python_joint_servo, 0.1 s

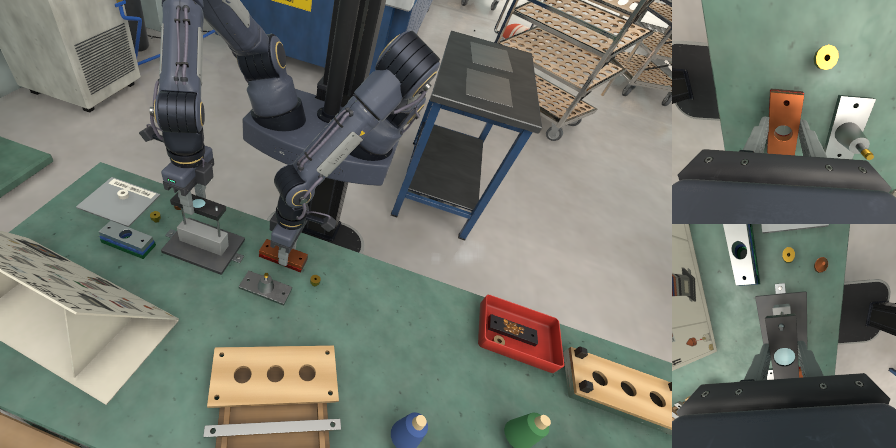R joints -8 41 5 86 -27 60 -64, 524 -140 953, -1 0 -100, -100 0 1, 38. L joints -13 55 4 96 -36 40 -46, 476 69 827, 0 0 -100, 100 -1 0, 42. Torso joints 534. Base. Camera 1032 253 1576, -68 -10 -73, -30 94 16
right.servo_j([-0.134, 0.722, 0.086, 1.501, -0.465, 1.050, -1.112])
right.gripper.move(0.038)
left.servo_j([-0.220, 0.957, 0.064, 1.677, -0.632, 0.703, -0.799])
left.gripper.move(0.042)
torso.move(0.534)
base.move(0.000, 0.000, 0.000)

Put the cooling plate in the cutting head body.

right.servo_j([-0.133, 0.727, 0.085, 1.502, -0.466, 1.043, -1.110])
right.gripper.move(0.001)
left.servo_j([-0.221, 0.954, 0.065, 1.678, -0.631, 0.706, -0.799])
left.gripper.move(0.032)
